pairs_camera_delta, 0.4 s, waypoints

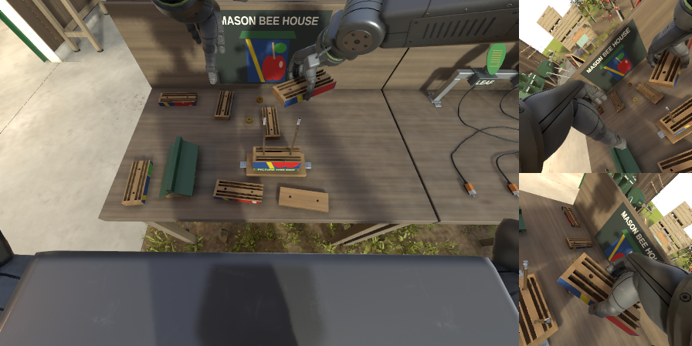R 100 -213 474, 1 48 88, -46 -78 43, 52, tips 12 5 105, 18 70 105, 3 71 105, -10 71 102, -23 70 92. L -78 -200 339, 0 47 88, -3 88 -47, 73, tips 13 4 105, 18 -82 106, 4 -82 106, -11 -82 102, -23 -82 89. Base. Camera 566, 0 -48 -88

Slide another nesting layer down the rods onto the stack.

R: position x=-57 y=+62 z=-40 rotation rx=+0.3 ry=+12.2 rz=+22.5 grip=-15 thumb thumb_x=+1 thumb_y=+32 thumb_z=-6 index index_x=+0 index_y=-17 index_z=-2 middle middle_x=+0 middle_y=-8 middle_z=-1 ring ring_x=+0 ring_y=-4 ring_z=+0 little little_x=+0 little_y=-1 little_z=+0 | L: position x=-27 y=-10 z=-16 rotation rx=-0.1 ry=-0.3 rz=+0.1 grip=+1 thumb thumb_x=+0 thumb_y=+0 thumb_z=+0 index index_x=+0 index_y=+0 index_z=+0 middle middle_x=+0 middle_y=+1 middle_z=+0 ring ring_x=+0 ring_y=+0 ring_z=+0 little little_x=+0 little_y=-1 little_z=-1 | base forward=+0 left=+0 turn_left=+0.0
